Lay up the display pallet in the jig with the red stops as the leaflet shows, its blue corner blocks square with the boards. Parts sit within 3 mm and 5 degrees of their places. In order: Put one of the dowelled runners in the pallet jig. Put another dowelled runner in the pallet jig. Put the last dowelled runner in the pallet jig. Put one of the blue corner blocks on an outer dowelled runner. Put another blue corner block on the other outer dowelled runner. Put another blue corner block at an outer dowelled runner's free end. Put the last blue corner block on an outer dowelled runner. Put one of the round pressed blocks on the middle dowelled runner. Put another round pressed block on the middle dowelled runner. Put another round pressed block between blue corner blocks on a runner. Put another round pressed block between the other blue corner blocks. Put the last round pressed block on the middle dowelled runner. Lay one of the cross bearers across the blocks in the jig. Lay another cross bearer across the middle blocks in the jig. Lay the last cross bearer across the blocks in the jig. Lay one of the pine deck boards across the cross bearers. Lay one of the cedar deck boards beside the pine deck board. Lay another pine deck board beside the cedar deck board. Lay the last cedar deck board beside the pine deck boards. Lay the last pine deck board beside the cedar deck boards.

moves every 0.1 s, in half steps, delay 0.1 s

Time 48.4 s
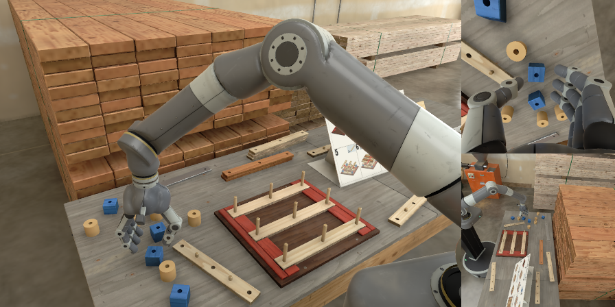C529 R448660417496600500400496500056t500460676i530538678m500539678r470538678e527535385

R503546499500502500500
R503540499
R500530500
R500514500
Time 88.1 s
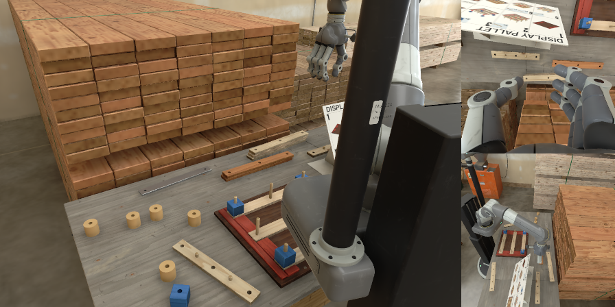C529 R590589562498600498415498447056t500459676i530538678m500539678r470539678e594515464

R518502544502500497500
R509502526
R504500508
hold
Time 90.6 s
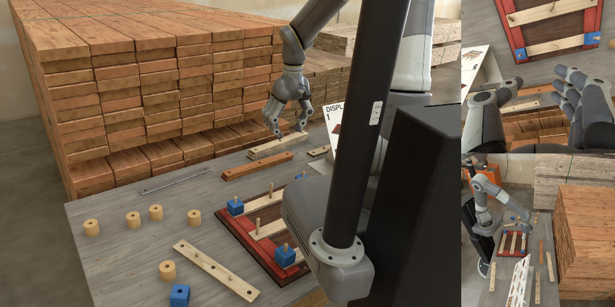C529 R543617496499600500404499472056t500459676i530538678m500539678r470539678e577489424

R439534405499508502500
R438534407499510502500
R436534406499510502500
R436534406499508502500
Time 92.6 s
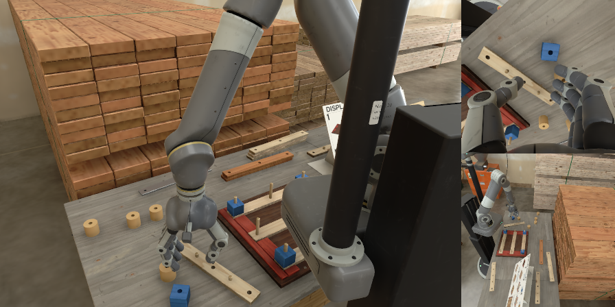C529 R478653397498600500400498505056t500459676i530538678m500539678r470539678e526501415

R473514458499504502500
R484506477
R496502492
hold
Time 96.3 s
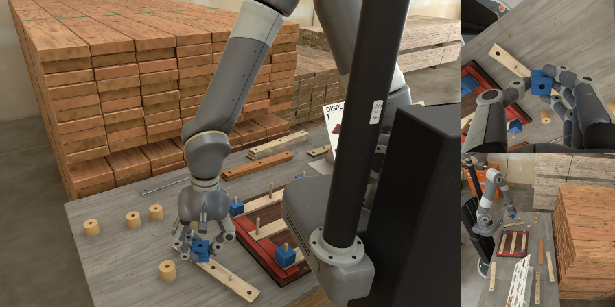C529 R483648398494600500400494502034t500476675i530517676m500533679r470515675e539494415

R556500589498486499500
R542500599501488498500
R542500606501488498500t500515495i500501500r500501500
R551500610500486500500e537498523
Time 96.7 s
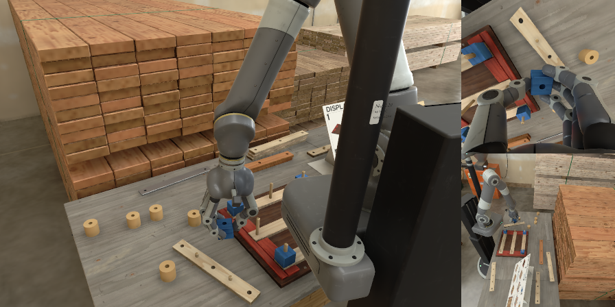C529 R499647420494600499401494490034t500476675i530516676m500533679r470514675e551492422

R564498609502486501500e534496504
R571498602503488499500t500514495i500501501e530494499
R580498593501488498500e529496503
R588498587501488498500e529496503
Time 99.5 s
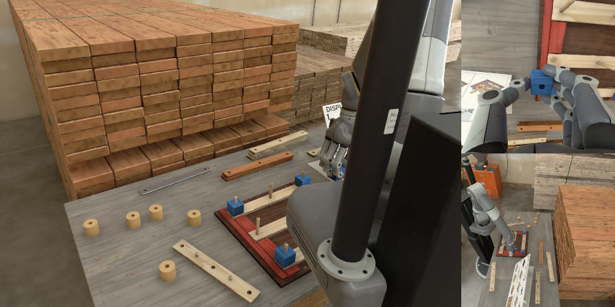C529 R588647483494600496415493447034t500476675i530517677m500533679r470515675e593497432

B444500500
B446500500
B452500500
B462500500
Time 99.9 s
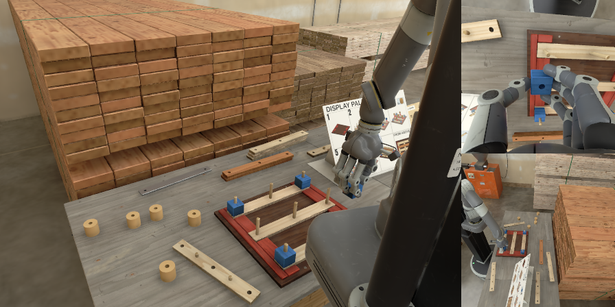C529 R593647459494600496415493447034t500476675i530518677m500533679r470516676e599497409

B475500500
hold
Rt500511496
hold
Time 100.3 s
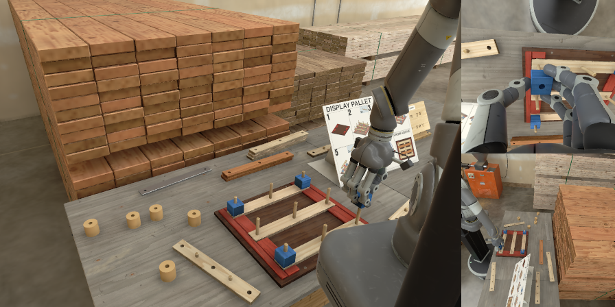C529 R596647450494600496415493447034t500476675i530518677m500533679r470516676e601496397

hold
hold
R500502500
R499504497
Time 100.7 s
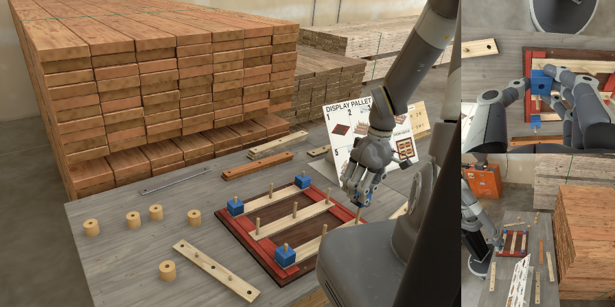C529 R595647451494600496415493447034t500475675i530518677m500533679r470516676e601497398

R502506494500502500500
R502506494
R502506494499502502500
R502506494
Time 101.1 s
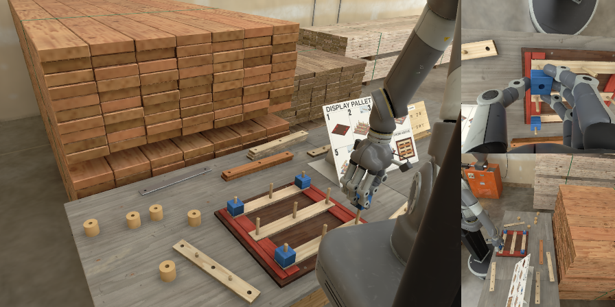C529 R595648450494600496415493448034t500475675i530518677m500533679r470516676e601497398

R501506496
R499508497
R498510499
R500510500
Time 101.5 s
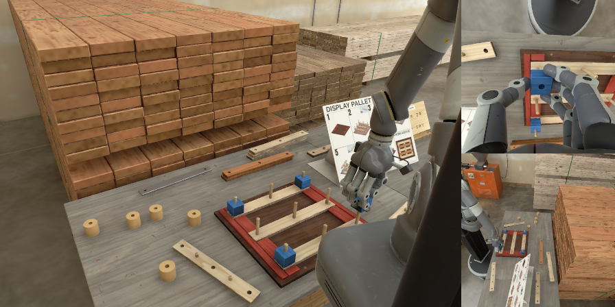C529 R596650449493600496415492448034t500475675i530518677m500533679r470516676e602497399

R500508500
R500508500
R500506500
hold
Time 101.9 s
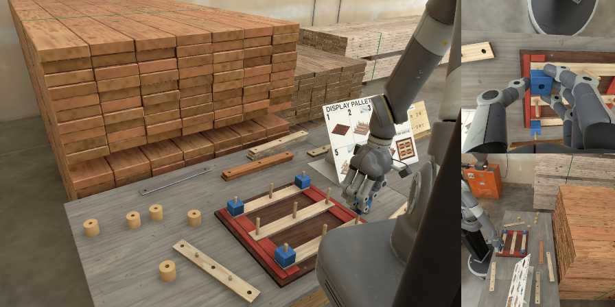C529 R596652449493600496415492448034t500475675i530518677m500533679r470516676e603498401

R500500500
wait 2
R500510500502500501500
R500522500
R500530500
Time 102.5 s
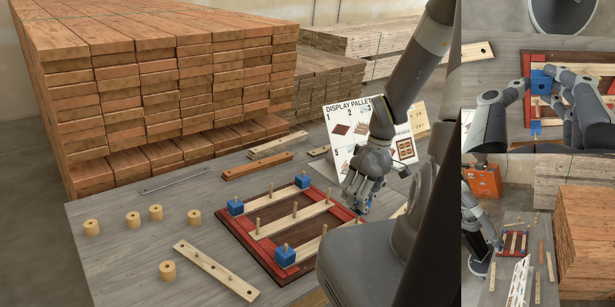C529 R596653449493600496415492448034t500475675i530518677m500533679r470516676e603499401

R500532500
R500532500499502502500
R500530500
R503524499502500501500
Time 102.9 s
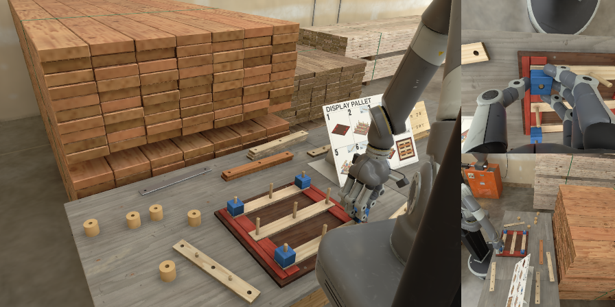C529 R595660449492600496414491449034t500475675i530518677m500533679r470516676e605503407

R501518498
R498512499
R500508500
hold
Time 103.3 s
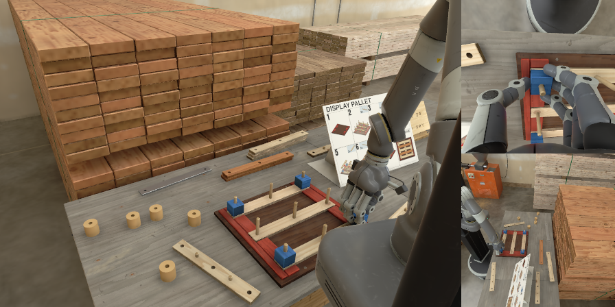C529 R596665449492600496415491449034t500475675i530518677m500533679r470516676e606506411

hold
hold
Rt500513496i500506499m500477492r500510502
Ri500505499r500509502
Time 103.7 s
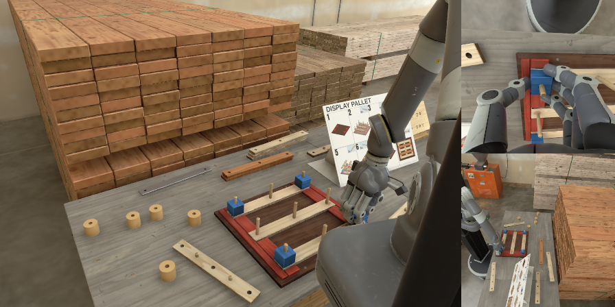C529 R596665449492600496415491449034t500475675i530518678m500532679r470516676e606506411

Ri500505499m500477493r500509501
Ri500505499r500508501
Ri500506499r500508500
Ri500507500r500508500
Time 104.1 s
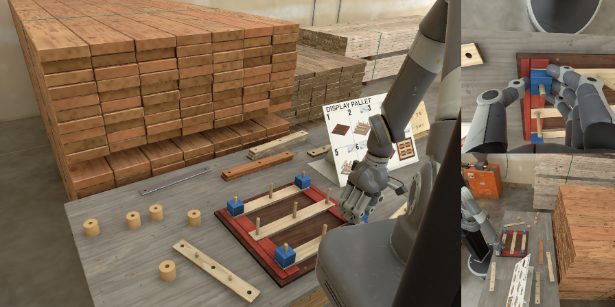C529 R596665449492600496415491449034t500475676i530524676m500532678r470527678e606506411

Ri500510501r500508500
hold
hold
hold
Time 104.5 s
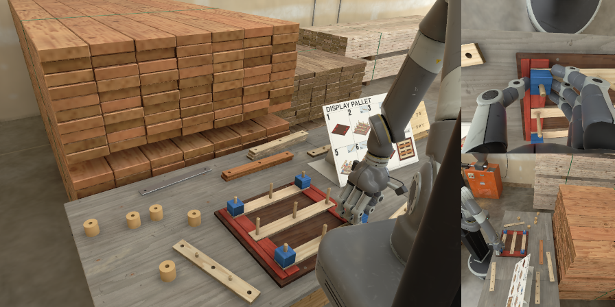C529 R596665449492600496415491449034t500475676i530534677m500532678r470535678e606506411

hold
Rt500507498i500502500m500488497r500501500
Rt500499500i500499500m500499500r500499500
Rt500498500i500501500m500501500r500501500
Rt500497500i500502500m500502500r500503500
Rt500496500i500504500m500503500r500505500
Rt500488500i500508501m500507500r500508500
Rt500488500i500506501m500506499r500505500
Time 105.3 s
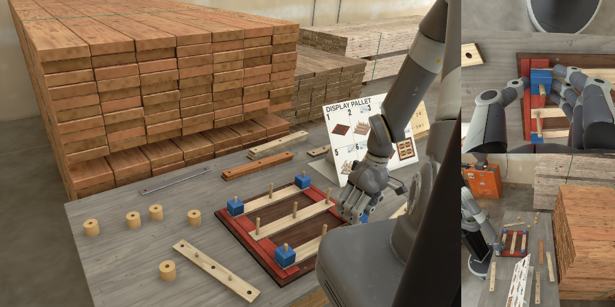C529 R596665449492600496415491449040t500472676i530537677m500535679r470538678e606506411

Ri500503501m500502499r500501500
Ri500498500r500496500
Ri500496500m500499500
R500484500i500497500
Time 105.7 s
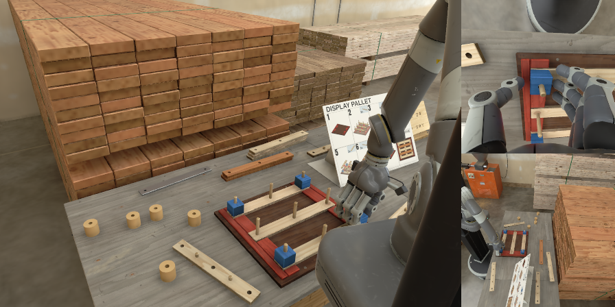C529 R596665449492600496415491449056t500460676i530541678m500539678r470542678e606506411

R500458500
R497428498
R491406496
R472398491
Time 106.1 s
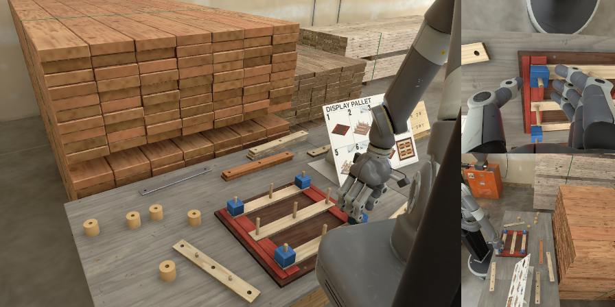C529 R595656449492600497415491449056t500460676i530539678m500539678r470539678e605501403

R445406484
R420428475
R399456467
R389480463498500499500
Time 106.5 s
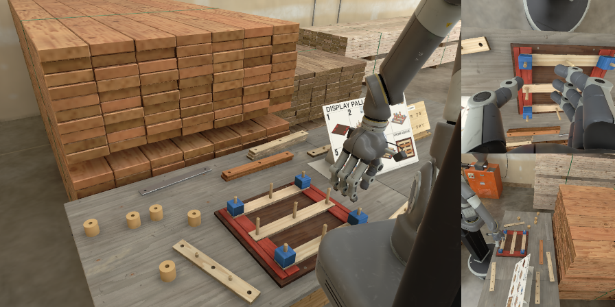C529 R584636445492600497414492449056t500460676i530539678m500539678r470539678e595490385

R387494464
R385500463
R386500461500498500500
R386500461
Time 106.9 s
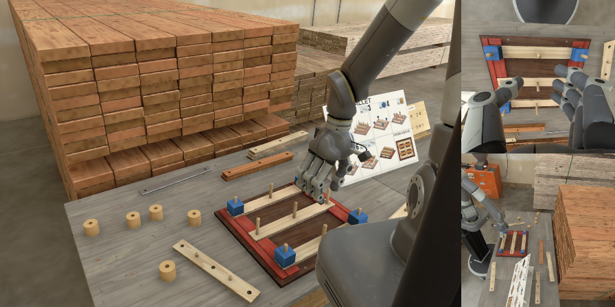C529 R559633437494600497414493449056t500460676i530539678m500539678r470539678e587488381

R386500461
R387500464
R387500464500498500500
R386500461
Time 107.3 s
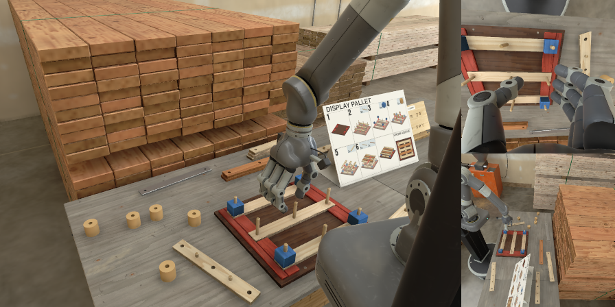C529 R534633429494600497415494448056t500460676i530539678m500539678r470539678e579489382

R385500463
R387500464
R389500463500500500500
R388500462
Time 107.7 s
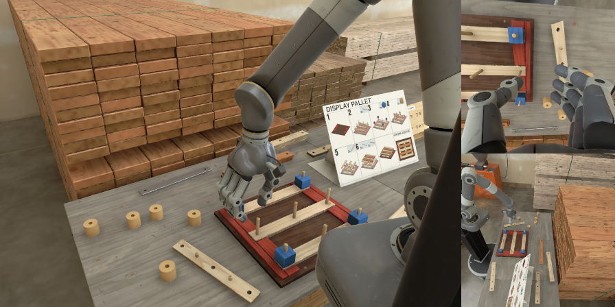C529 R508633420495600497415495448056t500460676i530539678m500539678r470539678e569492387

R386500461
R388502462500498500500
R388506462
R394524464
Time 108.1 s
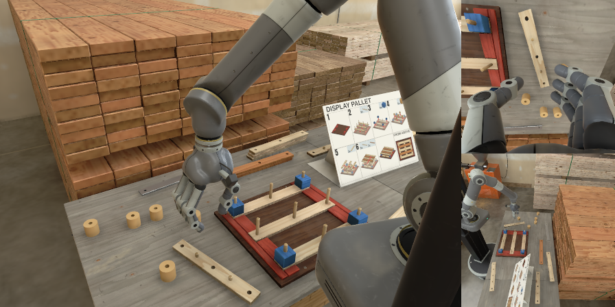C529 R483634412497600497415496447056t500460676i530539678m500539678r470539678e555498392

R405548469
R426568477
R455578484
R480574494
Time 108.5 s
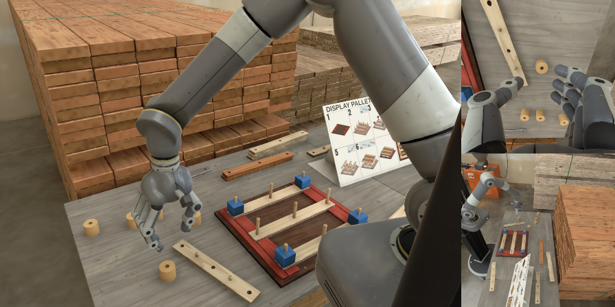C529 R462643404498600497415496447056t500460676i530539678m500539678r470539678e537509396

R494560498
R502540501502500501500
R502516501
hold
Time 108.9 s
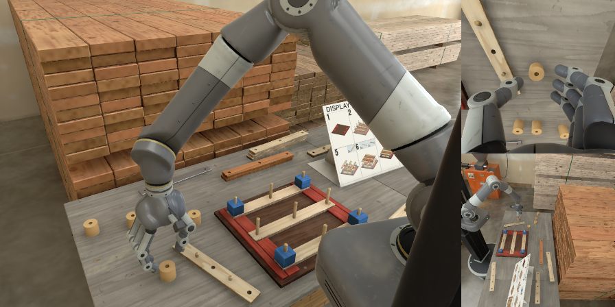C529 R459657403497600497415496447056t500460676i530539678m500539678r470539678e529517399

R502498501
hold
hold
R502520501
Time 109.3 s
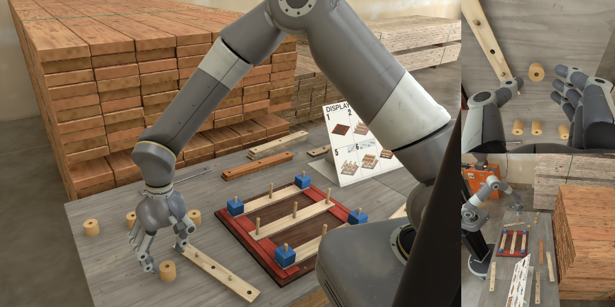C529 R459657403497600498415496447056t500460676i530539678m500539678r470539678e529517399

R502540501
R502548501
R500548500
R500538500
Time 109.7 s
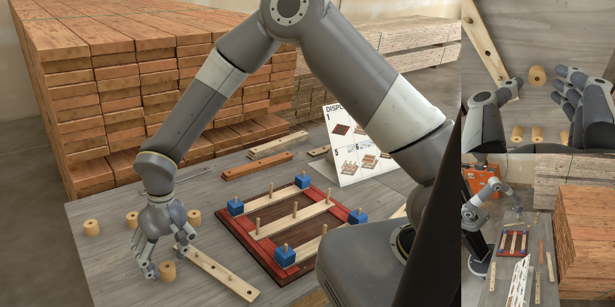C529 R459664404497600498415496447056t500460676i530539678m500539678r470539678e526521400

R500528500
R500514500
hold
hold
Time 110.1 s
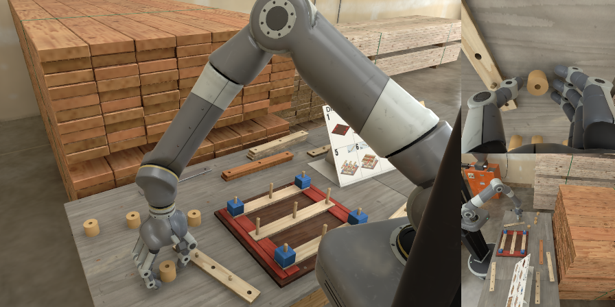C529 R459671404497600498415496447056t500460676i530539678m500539678r470539678e523525401

hold
Rt500504500i500496500m500496500r500496500
Rt500512500i500489500m500488500r500488500
Rt500512500i500489500m500488500
Rt500512500i500489500m500488500r500488500
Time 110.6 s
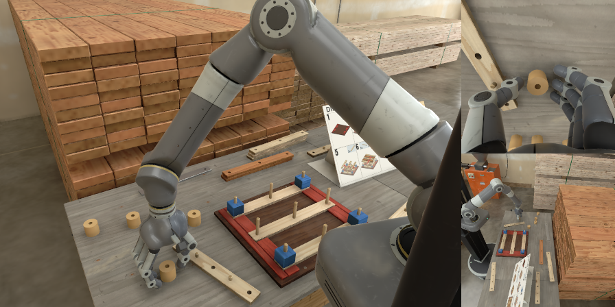C529 R459671404497600498415496447050t500463676i530535678m500535678r470535678e523525401

Rt500504500i500498500m500498500r500498500
Rt500507497i500499499m500497498r500498499
Rt500514495i500496498m500492497r500496498
Rt500519493i500492498m500488497r500492498
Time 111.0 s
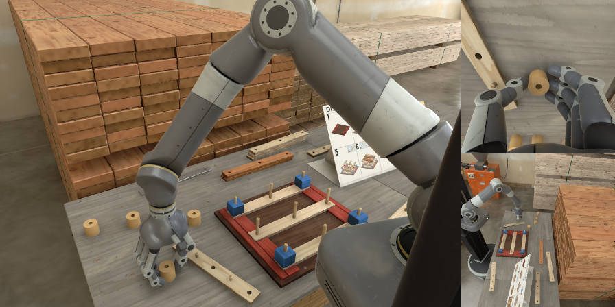C529 R459671404497600498415496447036t500470676i530527678m500529678r470526678e523525401

R500498500t500516494m500487496r500493498
R500480500t500515495i500494499m500482496r500494499
R502458501i500496499m500479495r500495499
R506432502m500478494
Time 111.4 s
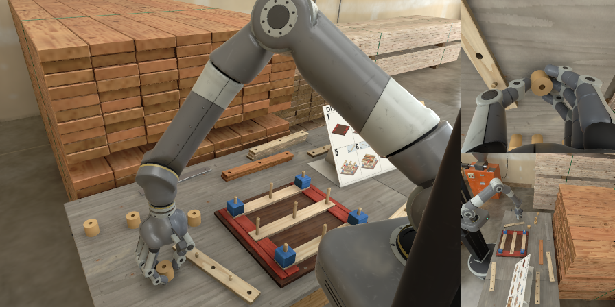C529 R459669404497600498415496447033t500477674i530520676m500533679r470519676e524524401

R511414505t500513496i500497500m500477494
R529408515
R547412527499500502500
R571432538
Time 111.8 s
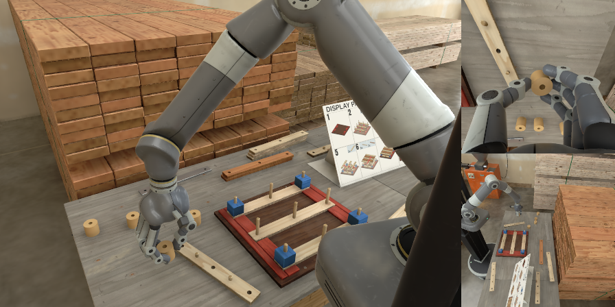C529 R461654405496600498415496447033t500477674i530517675m500533679r470516675e534512398

R590458549
R598480555t500514496i500499500m500476494r500498500
R600494556497500501500
R601500554
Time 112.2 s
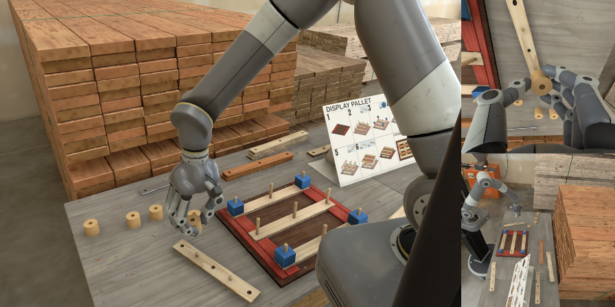C529 R478641414495600498415495447033t500477674i530516675m500533679r470516675e551502397

R603500555498500499500
R599502553498500499500
R595506553t500513496m500479494r500501500
R585510546t500512496i500501500m500480494
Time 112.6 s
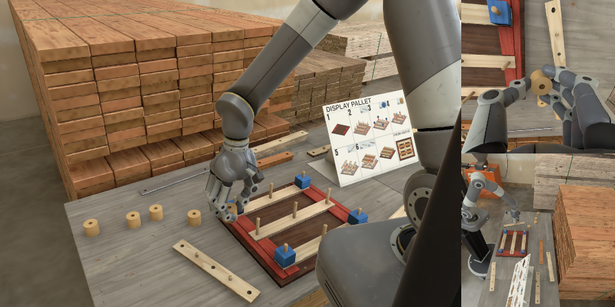C529 R503641428494600497416493447033t500476675i530515675m500532680r470514675e565498399

R572516540500500500500t500511497r500501501
R550524527m500479494r500501501
R529528517t500510497m500478494
R513520509i500501501r500501500
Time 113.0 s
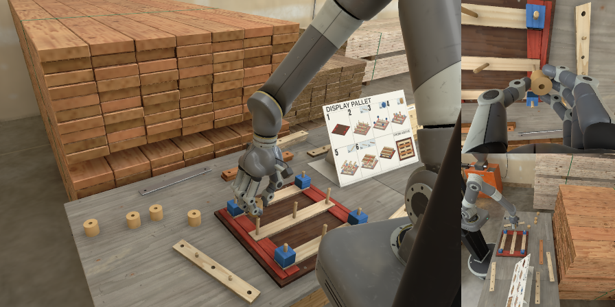C529 R519645436493600496416492447033t500476676i530516675m500532680r470515676e573499402

Rm500480494
Rt500510497m500481495
Ri500501500r500501500
Rt500509497
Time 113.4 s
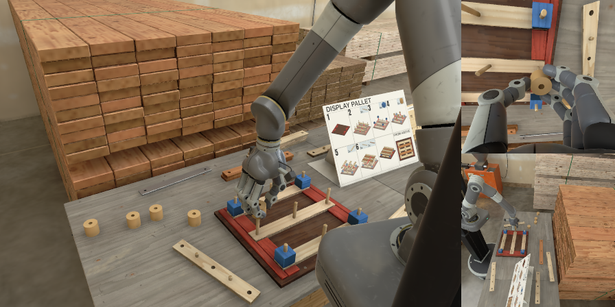C529 R520647437494600496416493447033t500476676i530517676m500532680r470516676e573500404

R500504500
R500508500497500501500m500480494
R497508501t500510497
R497508501
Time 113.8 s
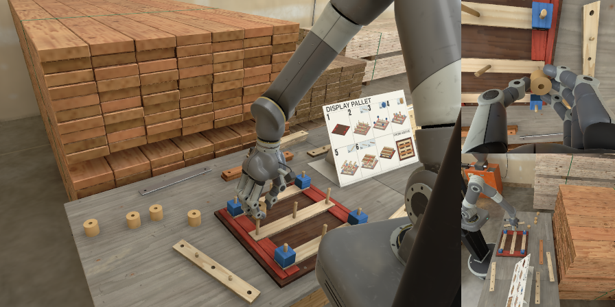C529 R521648437494600496416493447033t500475676i530517676m500532680r470516676e573501405

R500508500
R500510500
R500510500
R500510500
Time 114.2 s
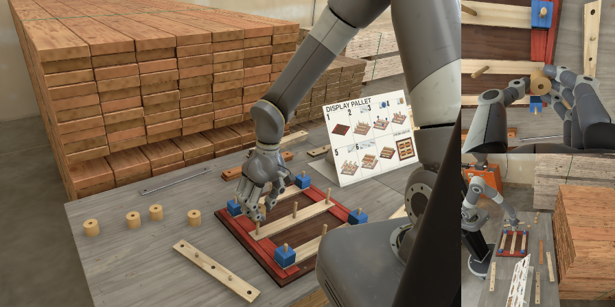C529 R520650437494600495416492447033t500475676i530517676m500531679r470516676e572502407

R500508500
R500508500
hold
hold
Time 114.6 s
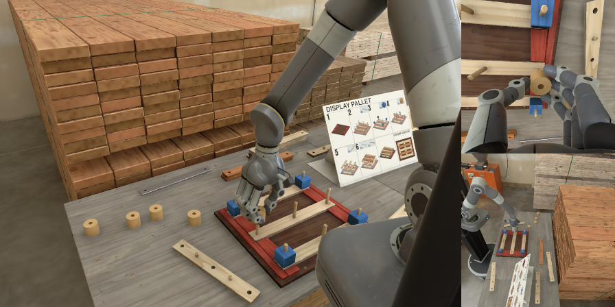C529 R520652437494600495416492447033t500475676i530517676m500531679r470516676e571503408

hold
R502510501
R502522501
R500530500
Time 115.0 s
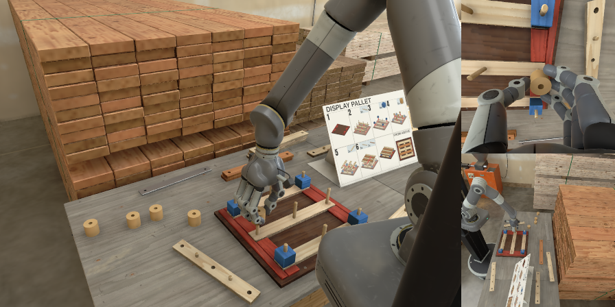C529 R520653437494600495416492447033t500475676i530517676m500531679r470516676e571503409

R500532500
R500532500
R501530498
R500524500
